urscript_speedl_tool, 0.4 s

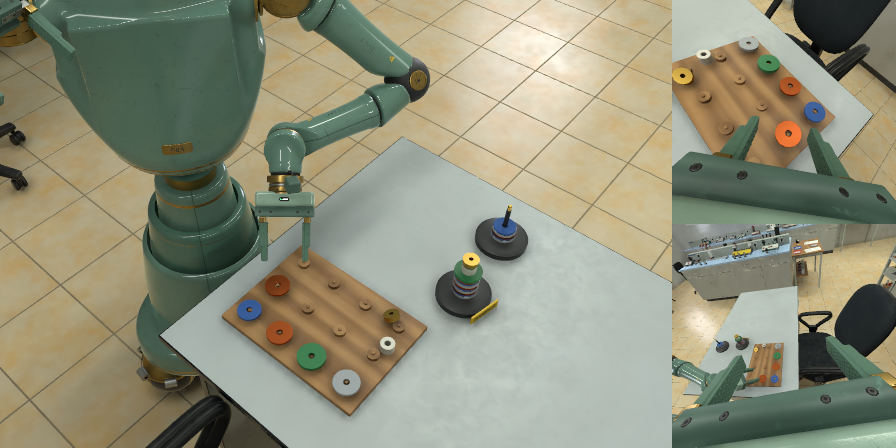R -394 525 738, 74 48 -46, -51 -4 -86, 110. L -98 1014 832, -1 69 -73, -100 0 1, 67. Base. Camera 1106, 0 74 67, 100 0 0

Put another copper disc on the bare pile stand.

speedl(in_tool([0.000, 0.000, 0.000, 0.00, 0.00, 0.00]), a=5) # right
rq_move(0) # right
speedl(in_tool([0.004, 0.033, 0.004, -0.06, 0.00, 0.06]), a=5) # left
rq_move(101) # left
set_base([0.000, 0.000, 0.000])
